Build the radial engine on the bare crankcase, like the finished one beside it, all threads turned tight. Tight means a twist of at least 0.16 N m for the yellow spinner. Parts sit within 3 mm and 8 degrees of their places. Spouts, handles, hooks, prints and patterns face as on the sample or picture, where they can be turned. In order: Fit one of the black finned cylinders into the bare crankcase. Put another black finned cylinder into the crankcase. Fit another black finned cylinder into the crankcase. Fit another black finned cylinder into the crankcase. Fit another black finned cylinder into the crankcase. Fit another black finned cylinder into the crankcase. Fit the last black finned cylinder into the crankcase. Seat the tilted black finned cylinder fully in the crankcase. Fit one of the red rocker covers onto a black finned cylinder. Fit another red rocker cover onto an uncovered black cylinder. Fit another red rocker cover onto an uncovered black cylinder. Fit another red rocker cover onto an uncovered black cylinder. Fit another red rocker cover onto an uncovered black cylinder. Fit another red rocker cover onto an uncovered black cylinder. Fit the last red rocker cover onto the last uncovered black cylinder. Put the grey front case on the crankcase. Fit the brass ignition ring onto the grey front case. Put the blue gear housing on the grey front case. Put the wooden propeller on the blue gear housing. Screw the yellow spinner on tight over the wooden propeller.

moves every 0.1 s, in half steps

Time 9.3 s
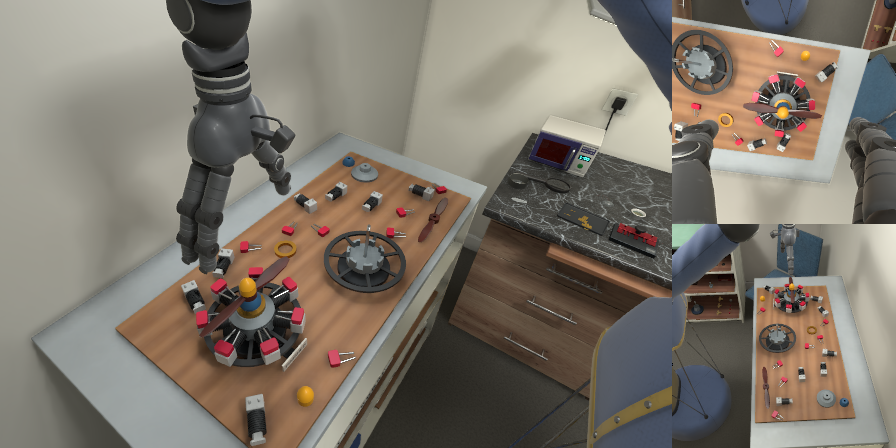C542 R470588352499600499450499413152t500408677i515590678m485590678e565483408

R500498497t500501500i500499500m500499500
Rt500509500i500491500m500491500
R502500496t500512500i500488500m500488500
Rt500511500i500489500m500489500
Rt500509499i500490499m500490499
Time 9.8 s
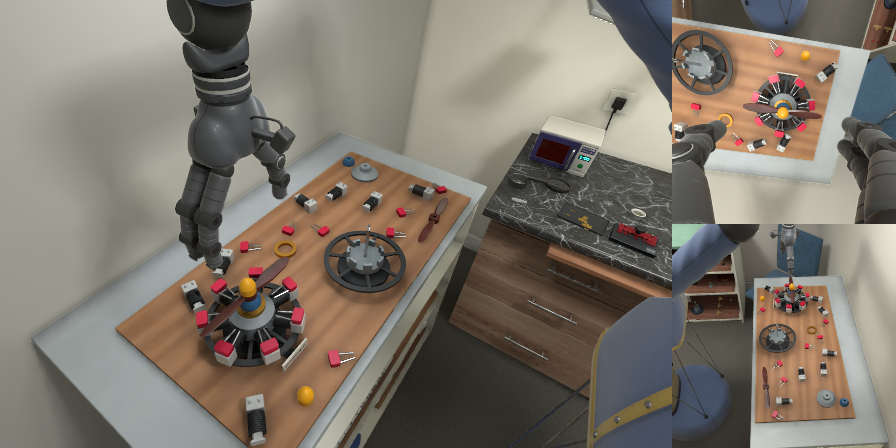C542 R470589352500600499450499413137t500420677i515579679m485579679e564483408

Rt500507499i500489499m500489499
Rt500506500i500489500m500489500
Rt500506500i500488500m500488500
Rt500507500i500488500m500488500
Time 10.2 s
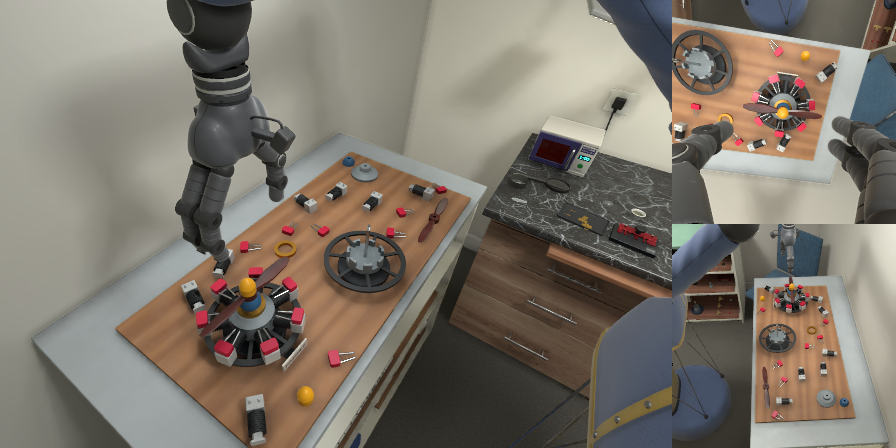C542 R470589352500600499450499413116t500427677i515566678m485566678e564483408

Rt500508500i500488500m500488500
Rt500508500i500488500m500488500
Rt500509500i500488500m500488500
Rt500509500i500488500m500488500
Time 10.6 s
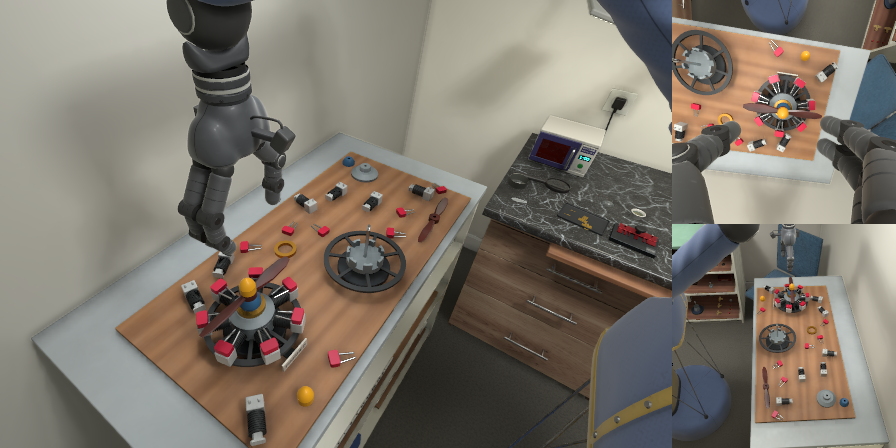C542 R470589352500600499450499413095t500436677i515553678m485553678e564483408

Rt500509500i500488500m500488500
Rt500509500i500489500m500489500
Rt500509500i500495500m500495500
Rt500511500i500496500m500496500
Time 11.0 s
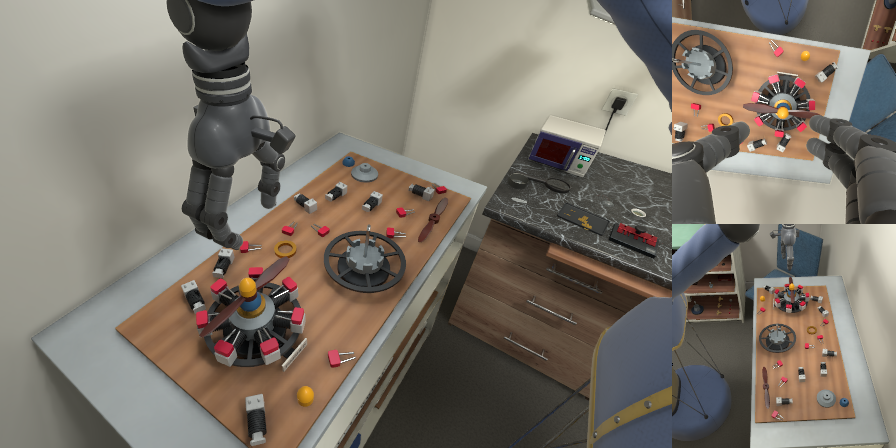C542 R470589352500600499450499413069t500448677i515539678m485539678e564483408

Rt500512500
Rt500502500i500499500m500499500
Rt500507499i500492499m500492499
Rt500504500i500499500m500499500
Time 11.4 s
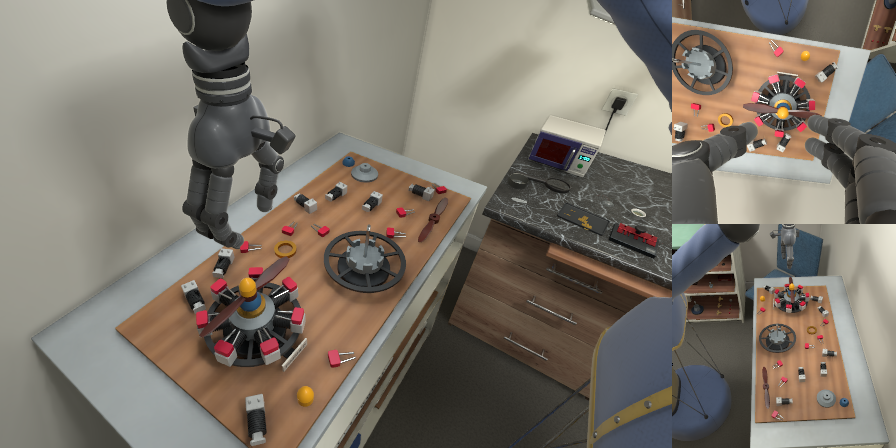C542 R470589352500600499450499413058t500456677i515537678m485537678e564483408

Rt500508499i500495499m500495499
Rt500516497i500491498m500491498
Rt500501500i500502500m500502500
hold
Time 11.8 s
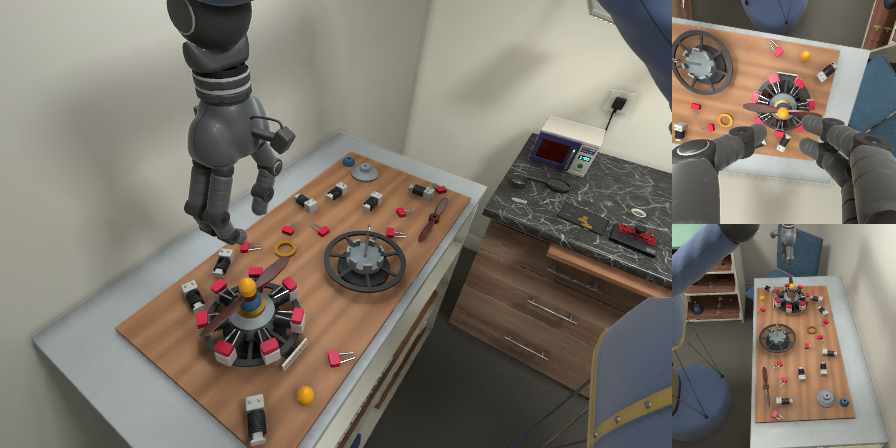C542 R470589352500600499450499413038t500469675i515530677m485530677e564483408

hold
hold
hold
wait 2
R501496494
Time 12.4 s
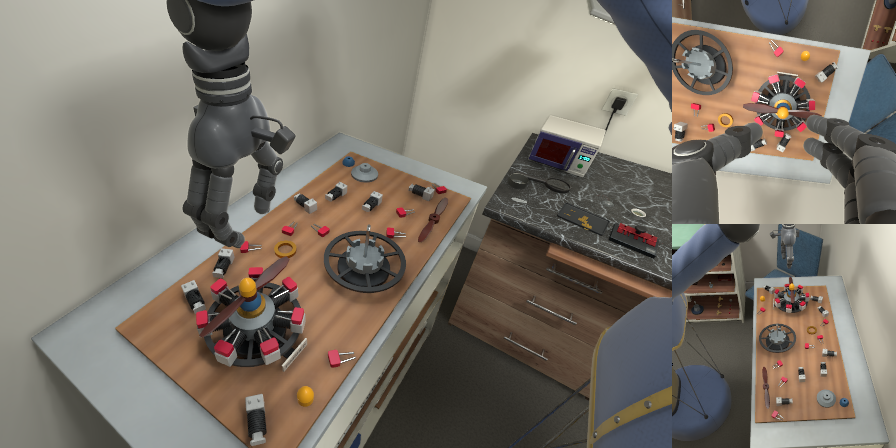C542 R470589352500600499450499413051t500462676i515536678m485536678e564483408

hold
R502496496
hold
hold
B500501499
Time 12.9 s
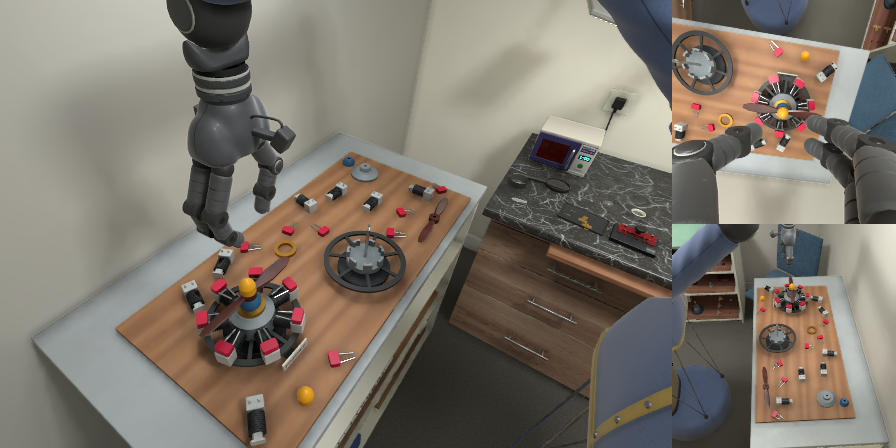C542 R470588352500600499450499413051t500462676i515536678m485536678e565483408

B502508494
B505519486
B507531477
B510542468
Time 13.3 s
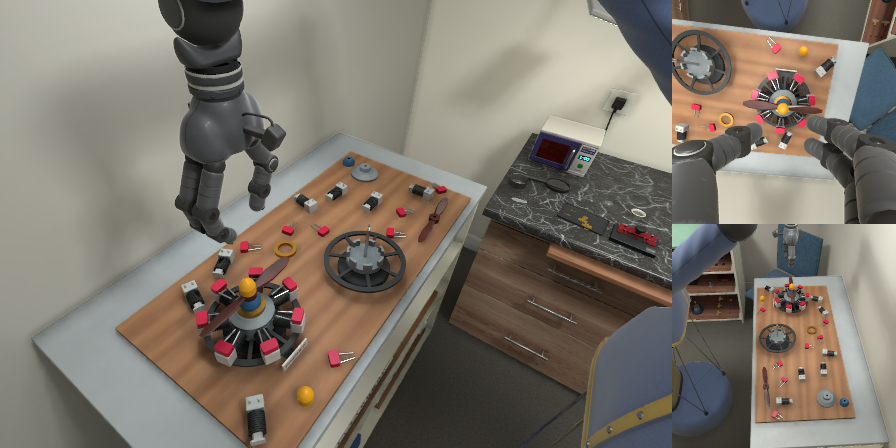C542 R467588353499600499445499416051t500462676i515536678m485536678e563483405

B513550461
B515557457
B516560455
B516561454
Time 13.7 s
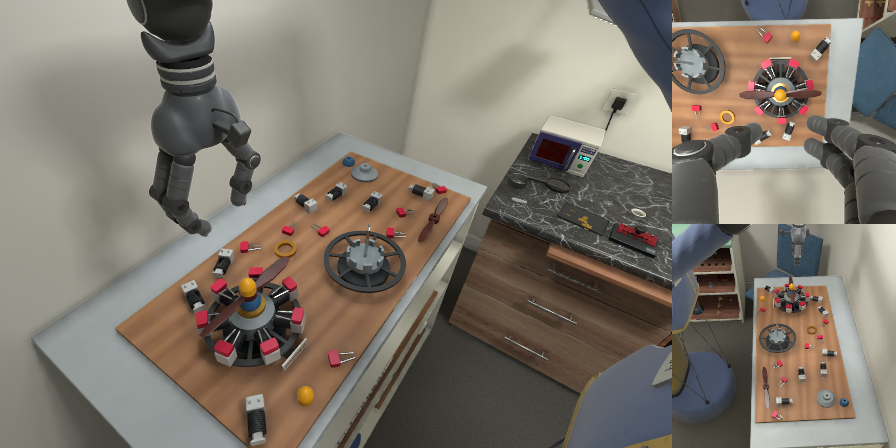C542 R458588357499600499435499424051t500462676i515536678m485536678e561483397

B515558456
B513553460
B512546465
B509536473
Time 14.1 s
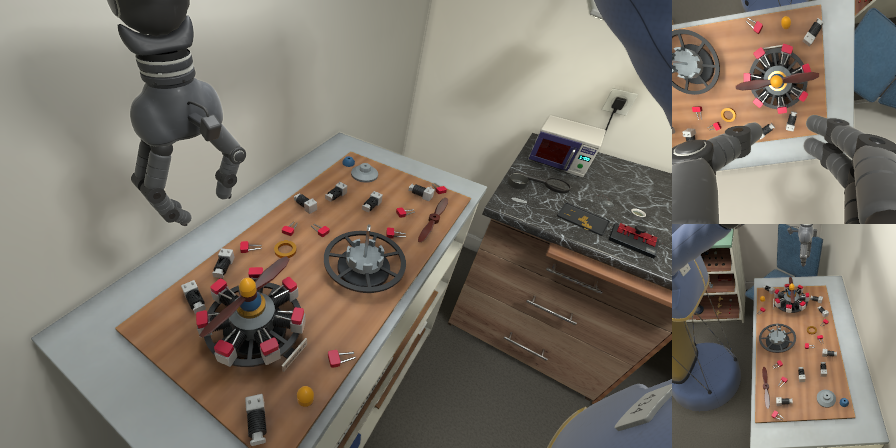C542 R451588362499600499426499432051t500462676i515536678m485536678e559483389

B506524482
B502511492
hold
hold
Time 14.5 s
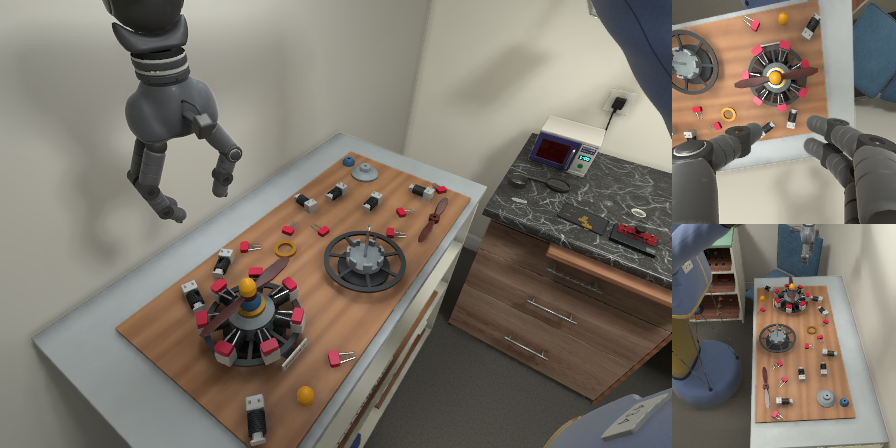C542 R451588363499600499425499434051t500462676i515536678m485536678e558483387

hold
hold
hold
hold
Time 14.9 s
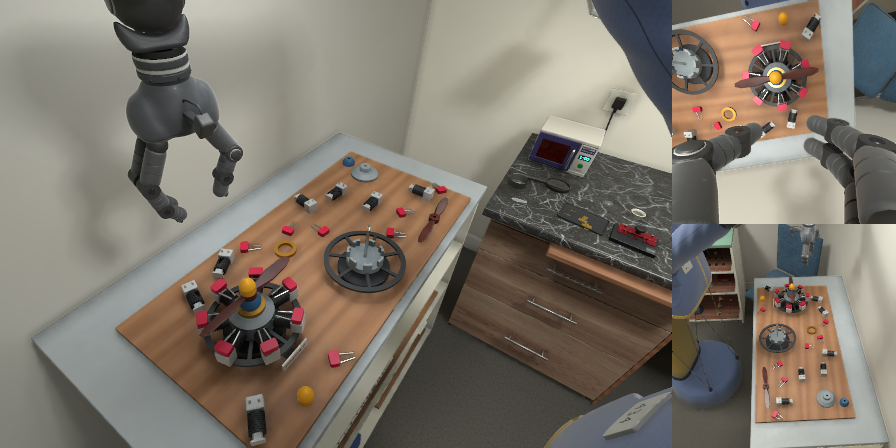C542 R450588363499600499425499434051t500462676i515536678m485536678e558483387

hold
hold
hold
R496510498
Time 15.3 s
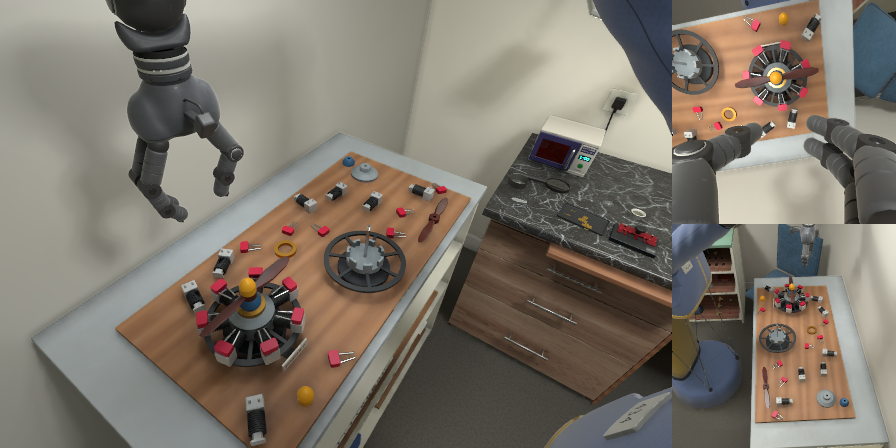C542 R451588363499600499425499434051t500462676i515536678m485536678e558483387

R489528499500502500500
R480556503500504500500
R472580507500504500500
R466596509500506500500e453558514
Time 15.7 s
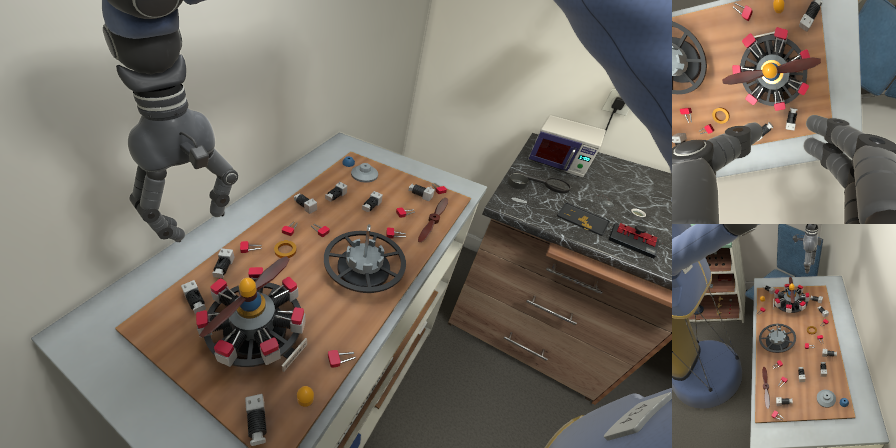C542 R446603365500600499423499436051t500462676i515536678m485536678e552490390

R465600510503508500500
R465600507503506500500
R465602507501506502500
R465602510501508502500e455570510
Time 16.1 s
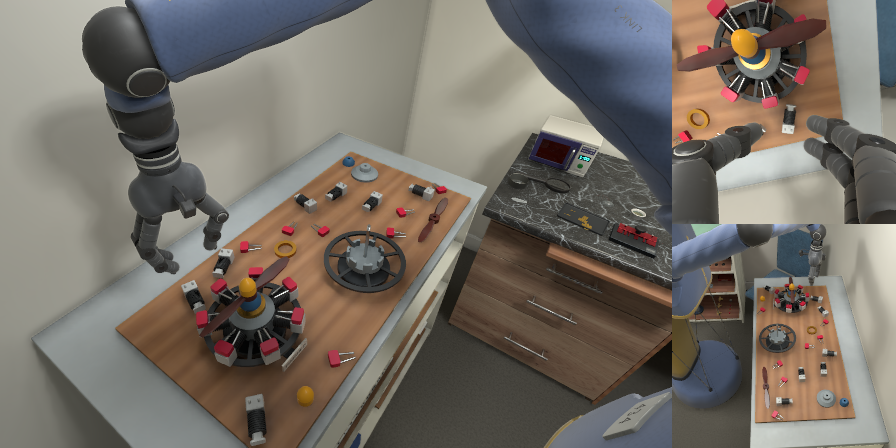C542 R439622367500600500420500440051t500462676i515536678m485536678e541504392

R467602510501506502500e454570506
R469590506502506503500e460564504
R475576504e467558503
R484550502501502502500e477542503
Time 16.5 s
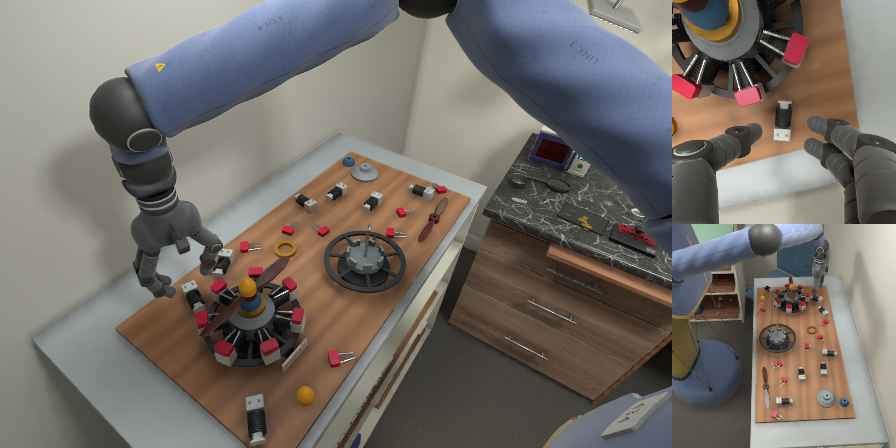C542 R432644370500600500418500443051t500462676i515536678m485536678e532517392

R493530501e487528503
R497512500e494514502
hold
hold
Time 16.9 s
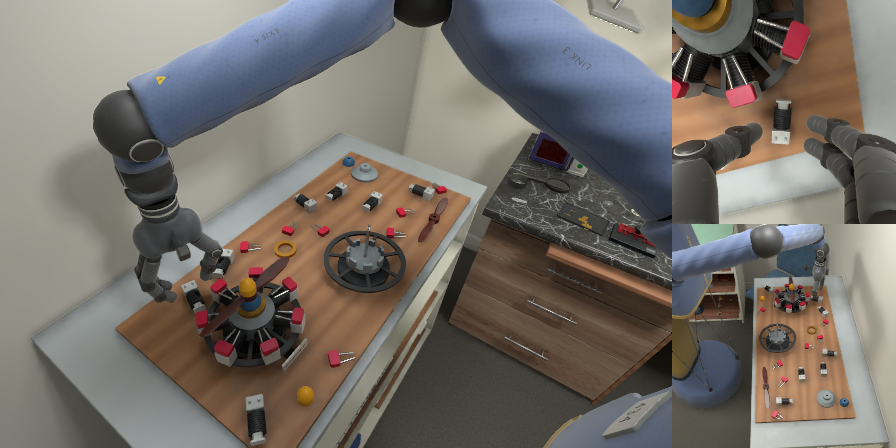C542 R431647370500600500417500444051t500462676i515536678m485536678e531520392

hold
R499504498t500504500i500496500m500496500
R499512498500502500500
R498522497t500504500i500496500m500496500
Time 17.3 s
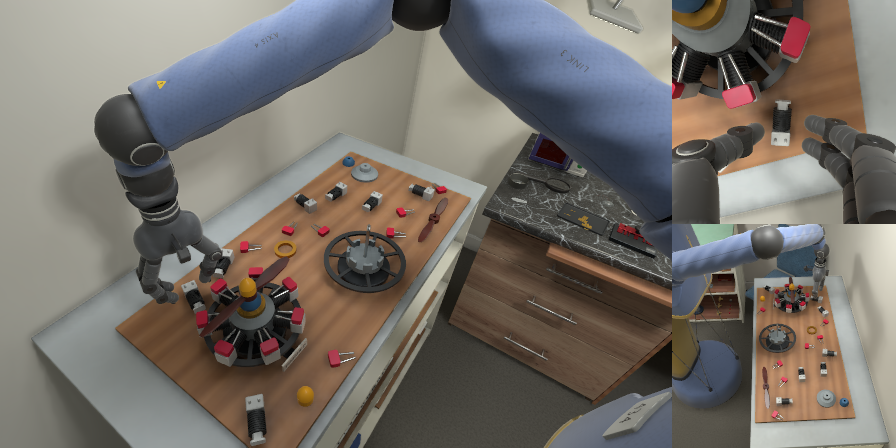C542 R431649370500600500417500444045t500465676i515533678m485533678e531521393

R498530497t500504500i500496500m500496500
R499528498501500502500t500504500i500496500m500496500
R500522497t500504500i500496500m500496500
R500514497t500504500i500496500m500496500
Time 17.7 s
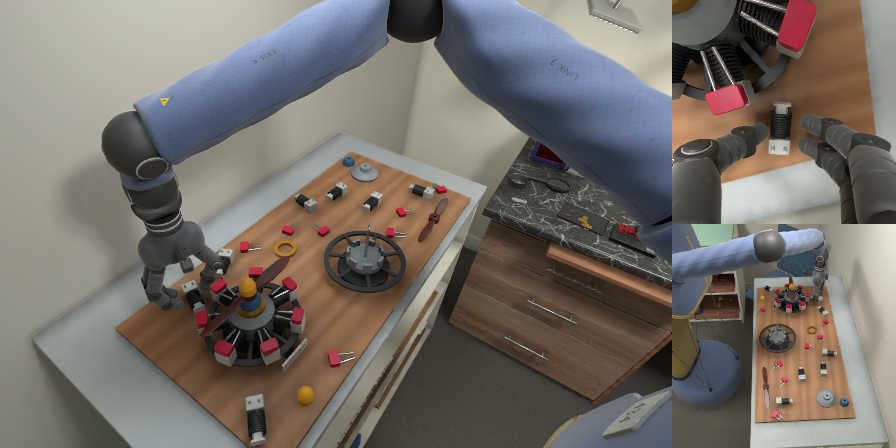C542 R431656370499600501417500444037t500470676i515529678m485529678e529525394

R500510497t500504500i500496500m500496500
Rt500504500i500496500m500496500
Rt500504500i500496500m500496500
Rt500504500i500496500m500496500
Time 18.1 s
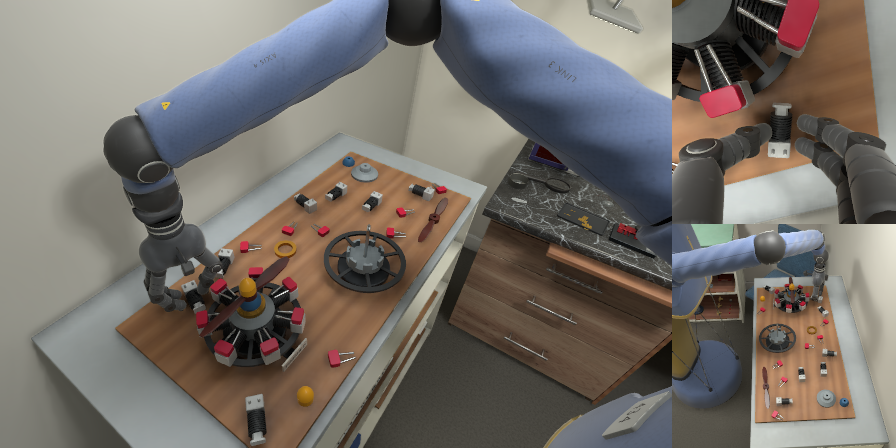C542 R431657370499600501417500444027t500475676i515524678m485524678e529526394

Rt500504500i500496500m500496500
Rt500504500i500496500m500496500
R499496498t500504500i500496500m500496500
R499490498t500504500i500496500m500496500
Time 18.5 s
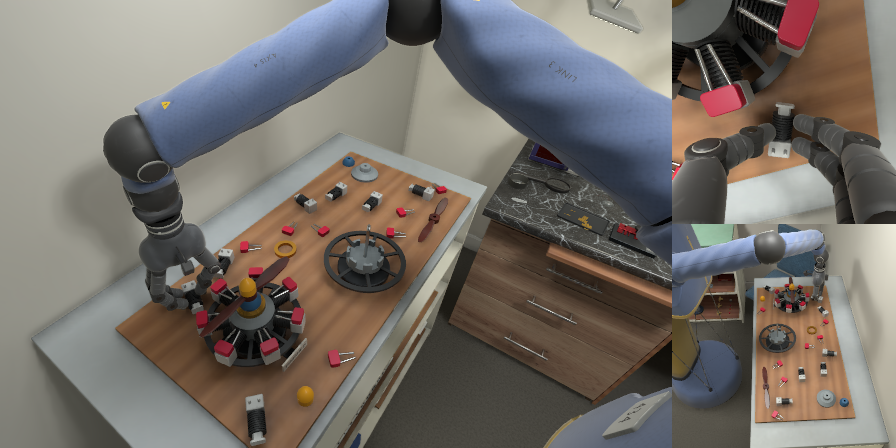C542 R431656370499600501417500444019t500479676i515520678m485520678e529526394

R500480497t500504500i500496500m500496500
R500458497500496500500t500504500i500496500m500496500e503476490
R500434497500492500500t500504500i500496500m500496500e509458485
R503414498500480500500t500504500i500496500m500496500e515444483
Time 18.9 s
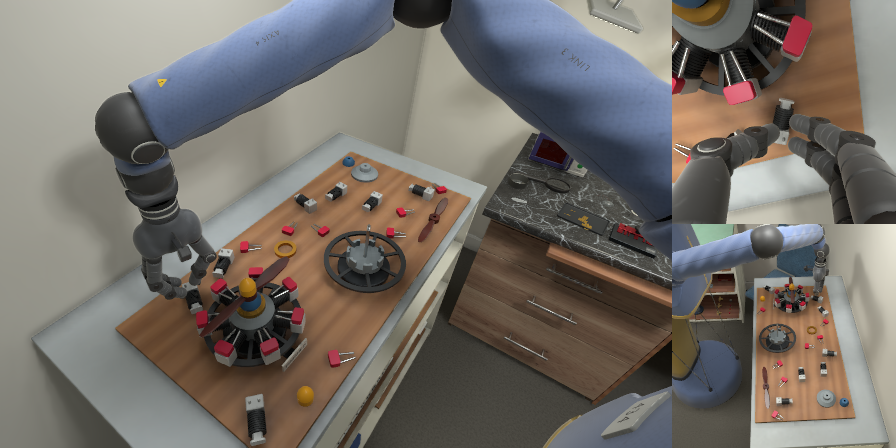C542 R431646370499600501420499440009t500484676i515515678m485516678e531520392

R511406504500468500500t500504500i500496500m500496500e522438486
R533420523499464498500t500504500i500496500m500496500e538442500
R558446541499464498500t500504500i500496500m500496500e556452520
R572472553499462498500t500504500i500496500m500496500
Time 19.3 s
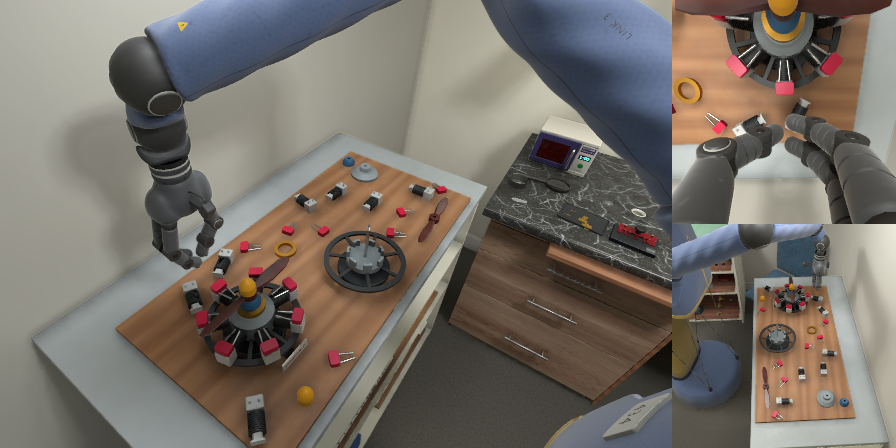C542 R440631377499600500439499421000t500489676i515511678m485511678e541506393

R577490557500462500500t500504500i500496500m500496500
R580498554500462500500t500499500i500501500m500499500
R585500548500462497500t500510496i500492497m500492497e567478531
R589500540500462497500t500520489i500484492m500484492e568474526
